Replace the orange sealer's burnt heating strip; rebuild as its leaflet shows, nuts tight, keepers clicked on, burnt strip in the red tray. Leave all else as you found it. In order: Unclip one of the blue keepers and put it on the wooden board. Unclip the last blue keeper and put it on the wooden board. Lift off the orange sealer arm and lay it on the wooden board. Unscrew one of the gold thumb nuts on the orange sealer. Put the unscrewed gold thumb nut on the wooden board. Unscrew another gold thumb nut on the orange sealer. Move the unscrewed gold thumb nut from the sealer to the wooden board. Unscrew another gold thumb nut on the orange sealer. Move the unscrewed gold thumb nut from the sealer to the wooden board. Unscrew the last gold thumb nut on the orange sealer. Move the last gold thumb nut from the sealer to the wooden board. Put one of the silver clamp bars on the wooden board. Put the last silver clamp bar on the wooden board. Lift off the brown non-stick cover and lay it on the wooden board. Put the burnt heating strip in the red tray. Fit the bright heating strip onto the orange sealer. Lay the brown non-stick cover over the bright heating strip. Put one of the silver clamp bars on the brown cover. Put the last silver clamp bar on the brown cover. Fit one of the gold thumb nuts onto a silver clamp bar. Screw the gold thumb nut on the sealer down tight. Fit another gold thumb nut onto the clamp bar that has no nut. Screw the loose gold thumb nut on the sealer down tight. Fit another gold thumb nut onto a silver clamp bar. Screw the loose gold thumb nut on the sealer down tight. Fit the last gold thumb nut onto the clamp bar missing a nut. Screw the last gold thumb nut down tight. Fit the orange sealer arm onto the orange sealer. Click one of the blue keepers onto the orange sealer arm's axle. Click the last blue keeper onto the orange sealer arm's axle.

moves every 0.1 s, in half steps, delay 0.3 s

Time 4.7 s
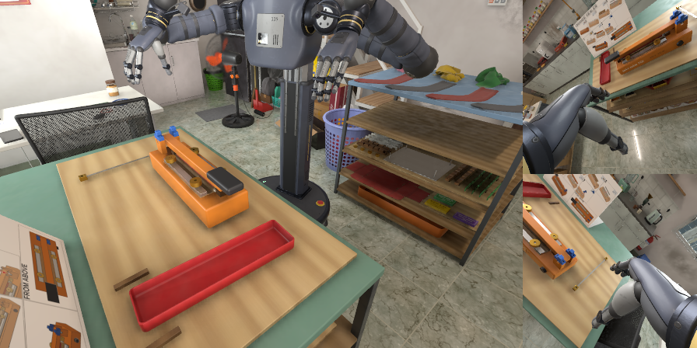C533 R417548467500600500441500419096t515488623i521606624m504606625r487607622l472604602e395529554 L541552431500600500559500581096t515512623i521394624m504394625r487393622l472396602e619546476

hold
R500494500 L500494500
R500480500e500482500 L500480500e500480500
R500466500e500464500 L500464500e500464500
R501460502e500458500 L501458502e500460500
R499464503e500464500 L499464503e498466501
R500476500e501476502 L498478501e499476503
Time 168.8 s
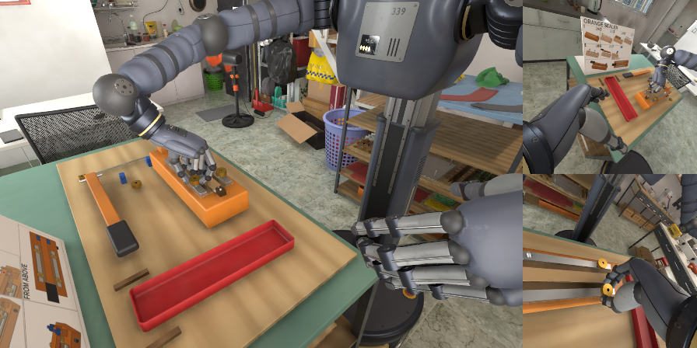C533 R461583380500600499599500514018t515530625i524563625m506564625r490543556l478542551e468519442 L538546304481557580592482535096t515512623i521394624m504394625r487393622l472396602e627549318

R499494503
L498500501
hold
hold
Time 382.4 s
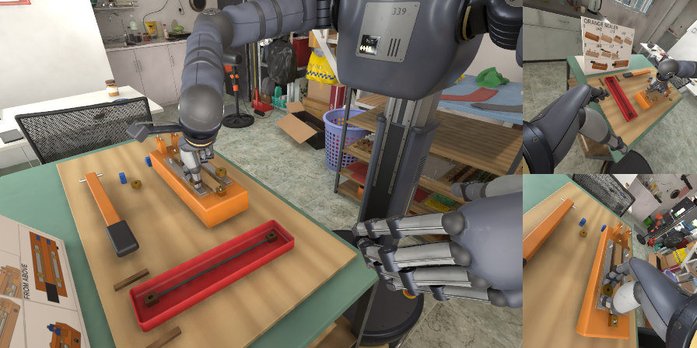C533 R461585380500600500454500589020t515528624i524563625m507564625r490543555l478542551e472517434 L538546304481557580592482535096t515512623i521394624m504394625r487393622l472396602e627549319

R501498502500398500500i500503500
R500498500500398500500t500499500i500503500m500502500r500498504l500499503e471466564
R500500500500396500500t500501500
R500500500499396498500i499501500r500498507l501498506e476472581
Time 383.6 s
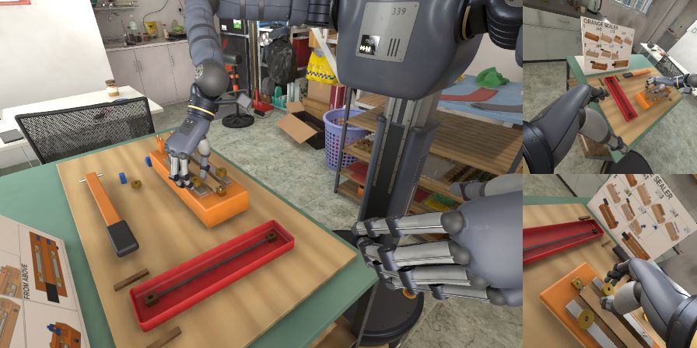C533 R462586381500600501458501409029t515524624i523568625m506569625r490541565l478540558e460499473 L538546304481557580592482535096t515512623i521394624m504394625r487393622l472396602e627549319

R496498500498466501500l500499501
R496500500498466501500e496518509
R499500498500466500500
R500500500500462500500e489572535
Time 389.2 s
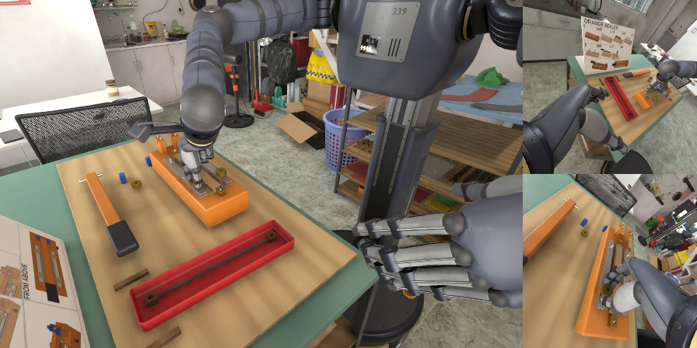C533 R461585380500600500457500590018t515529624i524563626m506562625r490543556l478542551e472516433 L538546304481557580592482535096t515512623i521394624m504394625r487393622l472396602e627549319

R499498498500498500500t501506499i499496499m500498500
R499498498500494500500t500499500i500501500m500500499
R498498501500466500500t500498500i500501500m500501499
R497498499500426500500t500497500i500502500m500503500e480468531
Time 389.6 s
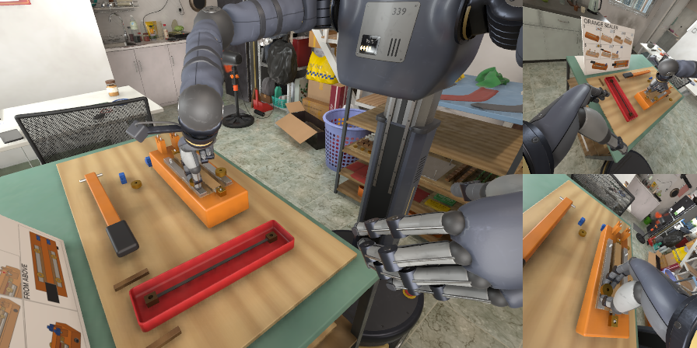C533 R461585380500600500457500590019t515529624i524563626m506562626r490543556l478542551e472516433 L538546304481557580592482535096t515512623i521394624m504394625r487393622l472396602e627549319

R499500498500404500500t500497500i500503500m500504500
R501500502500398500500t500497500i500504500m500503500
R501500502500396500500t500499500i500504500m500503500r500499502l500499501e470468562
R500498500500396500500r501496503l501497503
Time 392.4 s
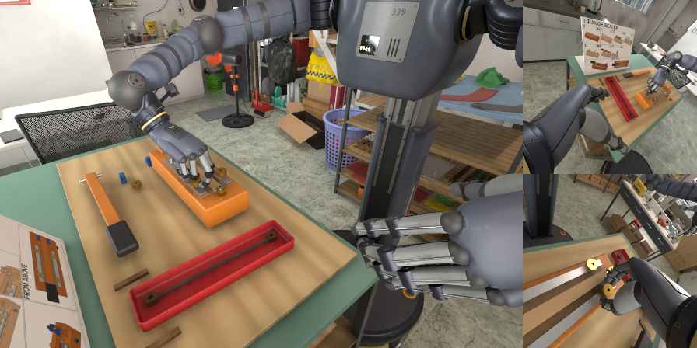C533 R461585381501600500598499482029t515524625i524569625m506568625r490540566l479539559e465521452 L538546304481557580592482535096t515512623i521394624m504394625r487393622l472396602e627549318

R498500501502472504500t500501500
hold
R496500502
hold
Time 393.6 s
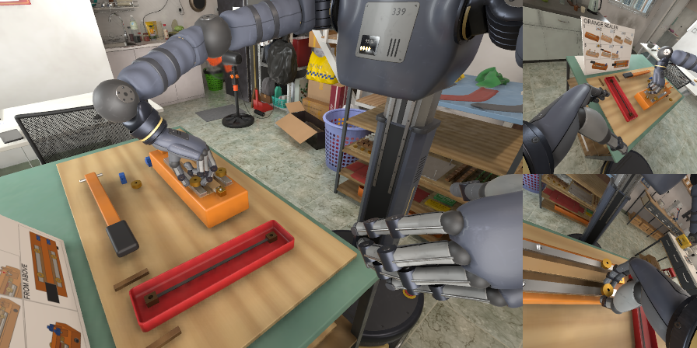C533 R461585380500600500597500525022t515526624i524564625m506564626r490540566l479539559e470520438 L538546304481557580592482535096t515512623i521394624m504394625r487393622l472396602e627549318

R498500501500586500500t501511498i499497498m500494498r500500497l500500497e466496593
R499500503498602501500t501510498i499495498m500494498r500500497
R499500503498604501500t501511498i499494499m499493498r500500497l501501497e472492608
R498498501499602498500t502512497m499492497r500500497
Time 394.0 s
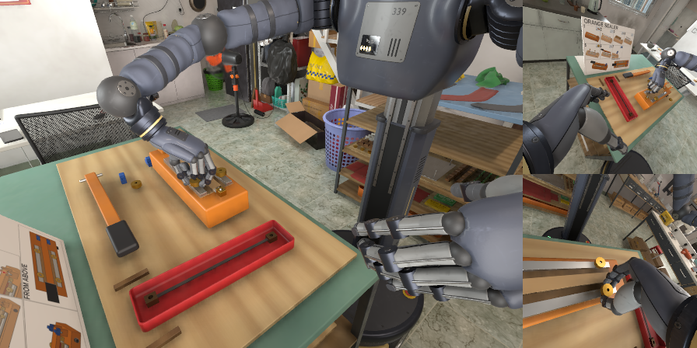C533 R461585380500600501598500482020t515528624i523563625m507563625r490540564l479539558e464519451 L538546304481557580592482535096t515512623i521394624m504394625r487393622l472396602e627549318

R498500501499600498500r500500497l501501498e489468588
R500500500498588501500r500500497l500500498
R500500500498570501500t501512497l500500498e496452534
R500500500498560501500r500501497l500500498
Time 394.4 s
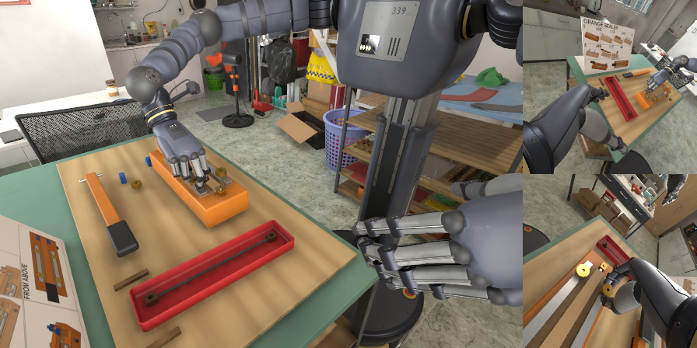C533 R461585380500600501557501418019t515529624i523563625m506563625r490540561l479540555e460515472 L538546304481557580592482535096t515512623i521394624m504394625r487393622l472396602e627549319

R498500501500556500500t501510498m500494498l500501498
R498500501500552500500t501508498i500496499
R501500502500548500500r499501499e502474495
R501500502500546500500l500501499e499512507
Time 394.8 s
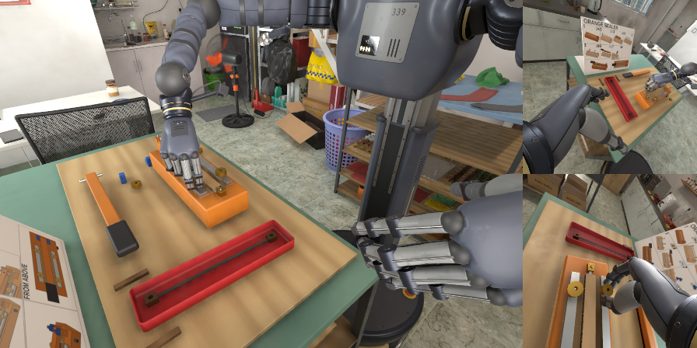C533 R461585380500600500512500401019t515529624i523563625m506563625r490541557l479541552e460505476 L538546304481557580592482535096t515512623i521394624m504394625r487393622l472396602e627549318

R501500502500548500500t501509498r499501499e498534513
R501500502500558500500t502510497i499496498m500493497r500502499
R501500502500570500500t502512497i499495498m500492497
R500500500500580500500
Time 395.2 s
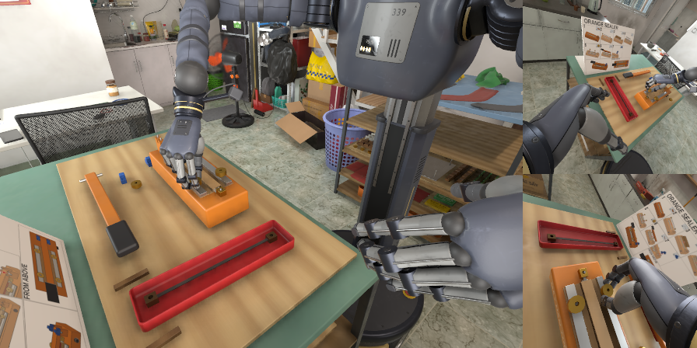C533 R461585380500600500476500403019t515529624i524563625m506563626r490542556l478542551e460504477 L538546304481557580592482535096t515512623i521394624m504394625r487393622l472396602e627548318

R500500500500592500500e503522446
R500500500502600499500
R500498500503604501500
R500500500503606501500e518522411
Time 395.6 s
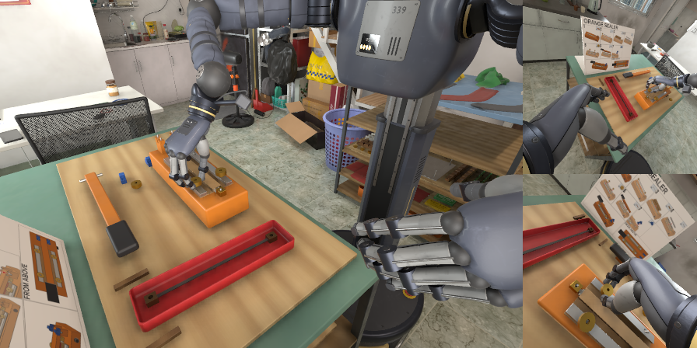C533 R461585380501600499425500434019t515529624i524563625m506563625r490543556l478542551e460511472 L538546304481557580592482535096t515512623i521394624m504394625r487393622l472396602e627549318

R500500500503606501500
R500498500503606501500
R500500500502604499500e531524422
R501500502502604499500e531490422
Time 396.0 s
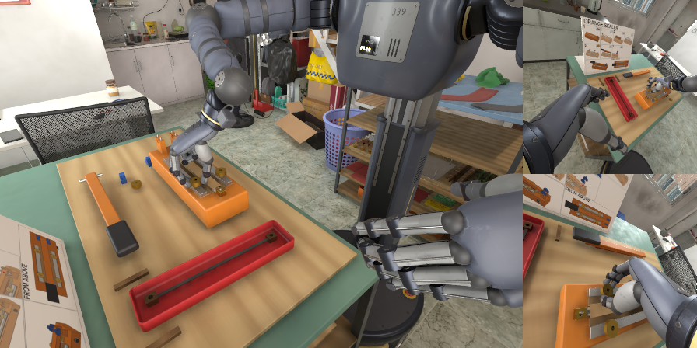C533 R461585380500600499400500506019t515528624i524562625m506563625r490543556l478542551e463516454 L538546304481557580592482535096t515512623i521394624m504394625r487393622l472396602e627548319

R503500501504606498500e534468420
R502498499504598498500e533480435
R502498499502560499500
R501498502500522500500
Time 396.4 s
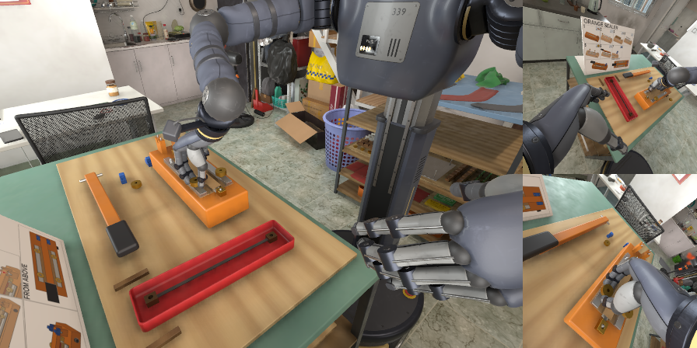C533 R461585380500600500435500576019t514528624i524562625m506563625r490543556l478542551e470515437 L538546304481557580592482535096t515512623i521394624m504394625r487393622l472396602e627549318

hold
R503498501501500497500t504513496i499497499
hold
Rt502510497m500494497
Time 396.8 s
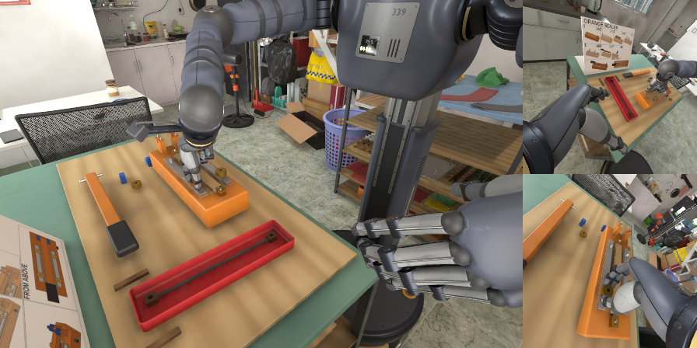C533 R461585380499600500457500590019t514528624i524562625m506563626r490543556l478542551e472515433 L538546304481557580592482535096t515512623i521394624m504394625r487393622l472396602e627549318

R500498500500498500500t500503499i500498499m500498499
R500498500500488500500t498499500i501500500m500501500
R500498500500452500500t499498500i500502500m500502500
R500500500499414498500t499497500i500503500m500503500e475468538
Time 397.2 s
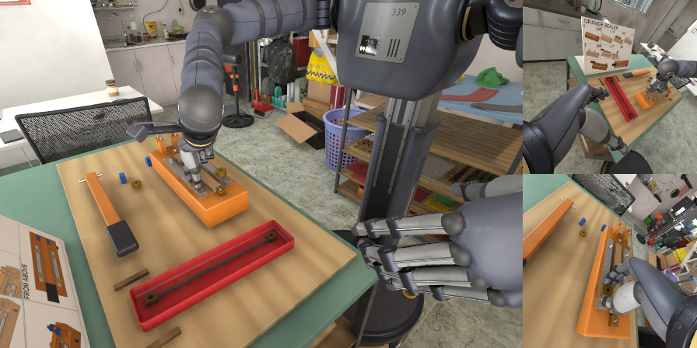C533 R461585380500600500457500590020t515528624i524563625m507563625r490543556l478542551e472515433 L538546304481557580592482535096t515512623i521394624m504394625r487393622l472396602e627549318

R501500502499400498500t499497500i500503500m500503500
R501498502500398500500e471464556
R500498500500396500500t500499500i500501500m500503500r500498502l500499502
R501500502500396500500i500501500m500502500r500499504l500499503e474470573
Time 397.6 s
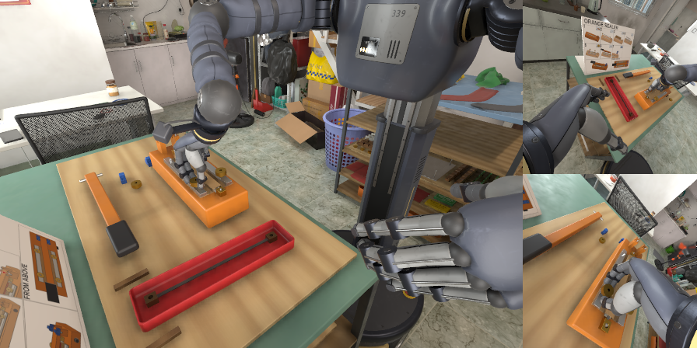C533 R461585380500600500416500554026t515525624i524566625m506566626r490543556l478542551e468510441 L538546304481557580592482535096t515512623i521394624m504394625r487393622l472396602e626550318

R501502502500398500500t501501500i500501500m500501500r500498507l501498506
R498500501499398498500l500499504e481476583
R498502501499398498500i500501500r500500504l500500503
R500500500497398499500r500500502l500500502e491480575
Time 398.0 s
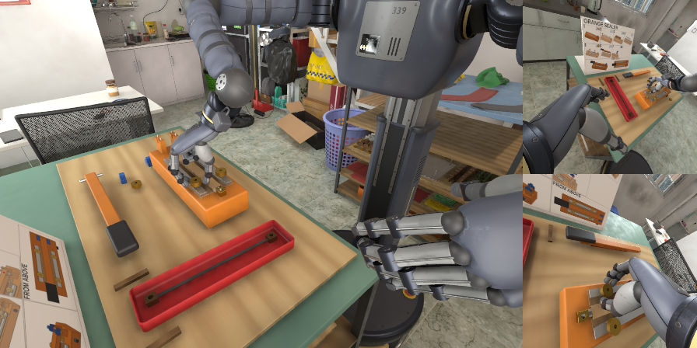C533 R461585380500600501403500477029t515524624i524567625m506569626r490542560l478541554e462503456 L538546304481557580592482535096t515512623i521394624m504394625r487393622l472396602e627548319

R500498500497406499500r500500502
R498500501499414498500
R498500501499428498500r500499501l500500501e506458499
R496498497499450498500r500499501
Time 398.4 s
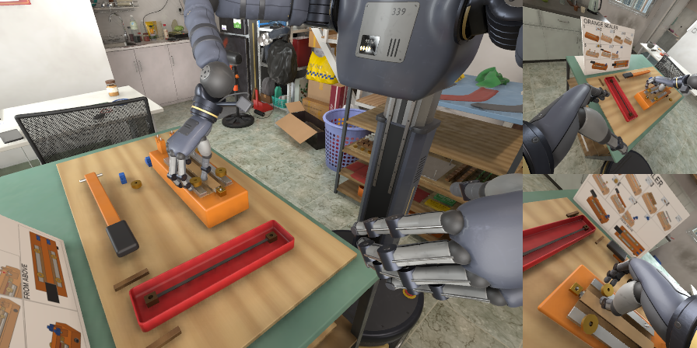C533 R462585380500600501446500416028t515525624i524568625m506569626r490541564l478540558e460499471 L538546304481557580592482535096t515512623i521394624m504394625r487393622l472396602e627549318

R496498497499464498500
R497498499498468501500l501499501e502492492
R497498499498468501500e493528520
R498502501500468500500
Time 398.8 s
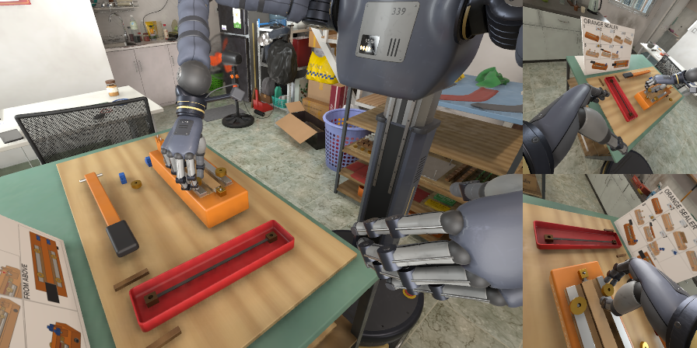C533 R462585381501600501486501401028t515525624i524568625m506569626r490540566l478540559e462489468 L538546304481557580592482535096t515512623i521394624m504394625r487393622l472396602e627549318

R498502501500462500500e489576533
R500500500500450500500e490598533
R498500501500440500500e498594513
R498500501500434500500e503580489
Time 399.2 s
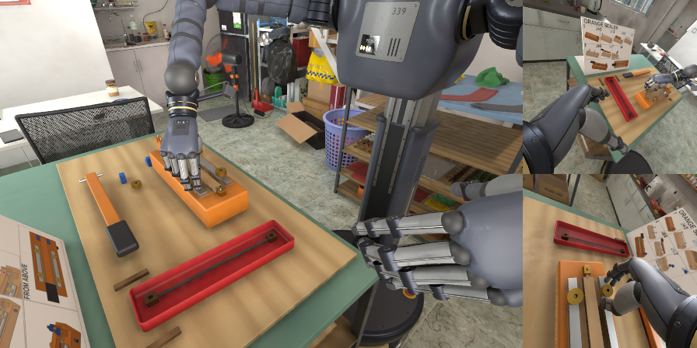C533 R461585380500600500512500401028t515525624i524568625m506569626r490540566l479539560e460500474 L538546304481557580592482535096t515512623i521394624m504394625r487393622l472396602e627549318

R500500500500420500500
R500500500500404500500
R500500500500396500500
R502500499500394500500e523508395
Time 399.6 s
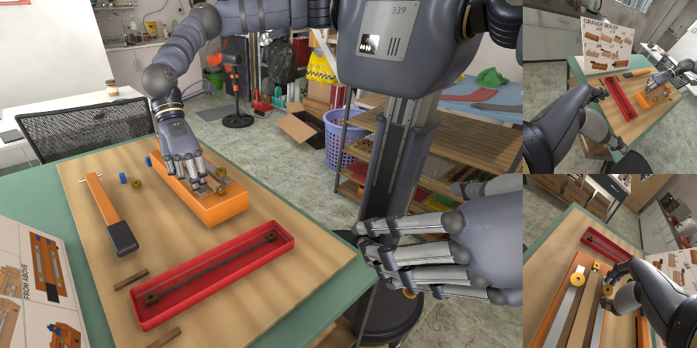C533 R461585381500600501560501420028t515525624i524568625m506569626r490540566l479539560e460517472 L538546304481557580592482535096t515512623i521394624m504394625r487393622l472396602e627548319

R501500497500396500500
R501498497501400502500e538490389
R502498499501424502500
R497498499501452502500
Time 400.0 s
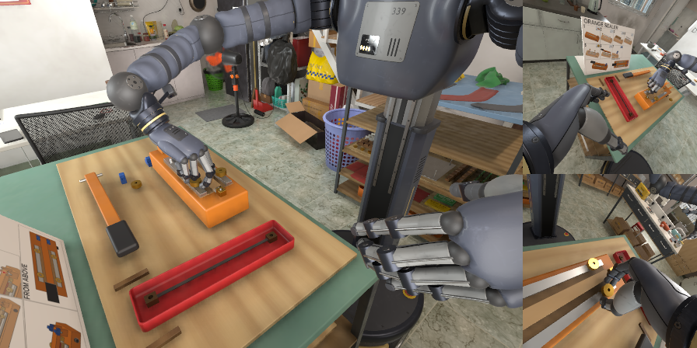C533 R461585380501600499599499487028t515525624i524568625m506569626r490540566l479539560e465521450 L538546304481557580592482535096t515512623i521394624m504394625r487393622l472396602e627549318

R496500502502476504500
hold
hold
hold
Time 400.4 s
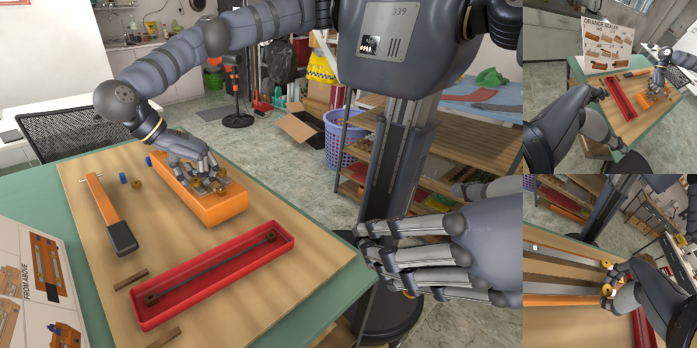C533 R461585380501600500596499527028t515525624i524568625m506569626r490540566l479539560e470520438 L538546304481557580592482535096t515512623i521394624m504394625r487393622l472396602e627549318

Rt500503500i500497500m500495499
R502500499500502500500t500504500
Rt500504500i500496500m500495500
R501500502500506500500t500501500i500496500m500496500
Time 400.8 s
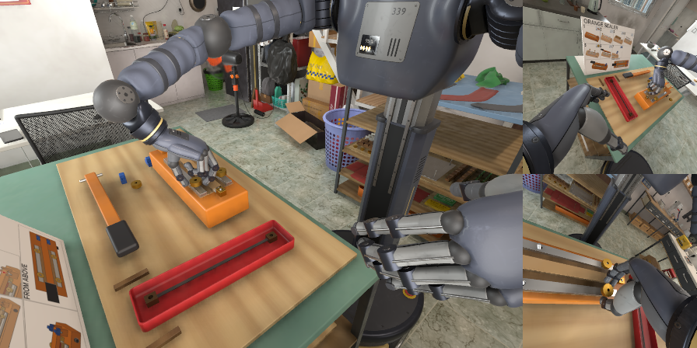C533 R461585380500600500596500527027t515526624i524568625m506568625r490540566l479539560e470520438 L538546304481557580592482535096t515512623i521394624m504394625r487393622l472396602e627549318

R501500502500520500500t500499500i500496500m500501500
R498500501500538500500i500496500e482496535
R498500501500566500500t500506499i499500500m500498499
R498500501500590500500t501510498i499498499m500494499r500500498l500500498
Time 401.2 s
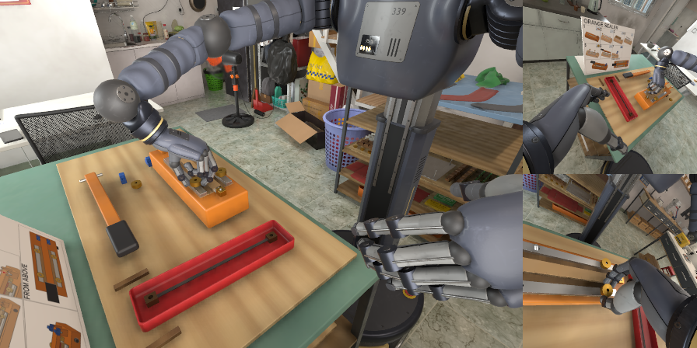C533 R462585380500600500598500520022t515527624i524563625m507564625r490540566l479539560e469520440 L538546304481557580592482535096t515512623i521394624m504394625r487393622l472396602e627549318

R498500501500602500500t501511497i499496498m500494498r500500497l501500497e468494608
R499500503498604501500t503511497i499495498m499495498r500500497
R501498502498602501500t502512497i499494498m499494498r500500497l501500497e483476603
R501498502497598499500r500500497
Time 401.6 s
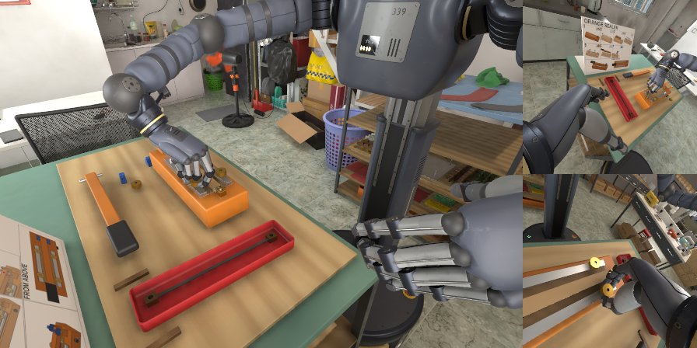C533 R461585380500600501591501459019t514529624i524564625m507563625r490540564l479539558e462519458 L538546304481557580592482535096t515512623i521394624m504394625r487393622l472396602e627549318

R500498500497582499500t503511497r500500497l500500498e494458551
R500498500498566501500r500500497l500500498
R500498500500558500500
R500498500500556500500t502510498r500501498l500501498e501442497
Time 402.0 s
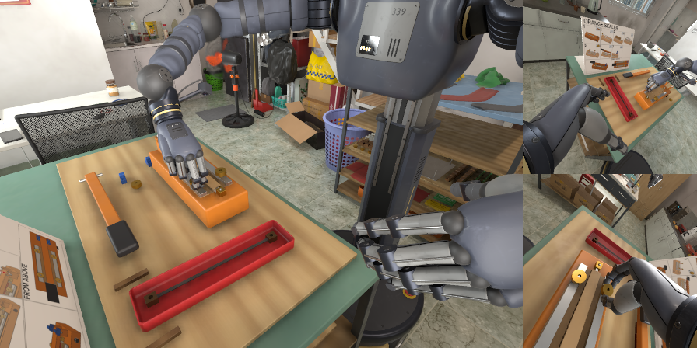C533 R461585380500600501542500409018t514529624i524563625m506563625r490539561l479539555e460513475 L538546304481557580592482535096t515512623i521394624m504394625r487393622l472396602e627549318

R501498502500552500500t502508498i499496499m500496498
R503498501500548500500t501507498r500501498e501480502
R503500501500546500500r499501499l500501499e499522510
R501500502500548500500t502510498i499495499
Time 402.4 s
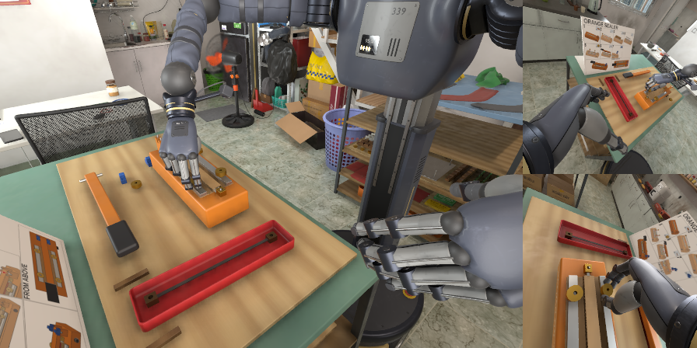C533 R461585380500600500501500400019t515529624i524564625m506562625r491540558l479540552e460501475 L538546304481557580592482535096t515512623i521394624m504394625r487393622l472396602e627549318

R501500502500562500500t503511497m500494498r500501499l500501499
R502498499500576500500i499494498r500502499l500501499
R502498499500586500500i499493498
R500500500500596500500
